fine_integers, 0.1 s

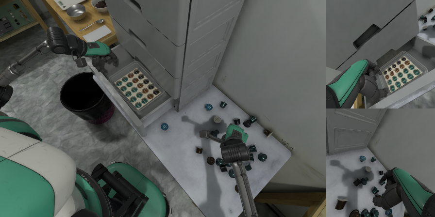R 538 -270 130, 0 0 -100, 100 10 0, 28, tips 15 17 124, 15 77 126, 6 43 74, -10 40 66, -21 39 59. L 477 283 252, 0 0 -100, -97 26 0, 26, tips 15 -18 124, 15 -76 125, 6 -43 74, -10 -40 66, -21 -39 60. Base. Camera 235 -205 850, 33 28 -90, 60 -80 -3
53846,-27009,12967,21053,23268,31,2848,1533,1675,12445,1534,7704,12563,601,4342,7442,-969,4021,6633,-2117,3907,5934,47700,28315,25161,-19088,24935,-50,2645,1504,-1807,12437,1537,-7574,12518,624,-4330,7444,-960,-4024,6600,-2113,-3896,5988,0,0,0

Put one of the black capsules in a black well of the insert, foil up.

54168,-26626,12632,20577,23351,-128,2863,1512,1606,12423,1535,7687,12566,600,4345,7509,-976,4092,6604,-2062,3858,5932,47729,28305,25170,-19080,24935,-66,2687,1522,-1814,12443,1539,-7581,12515,625,-4332,7456,-968,-3969,6589,-2087,-3869,6026,24,14,-1
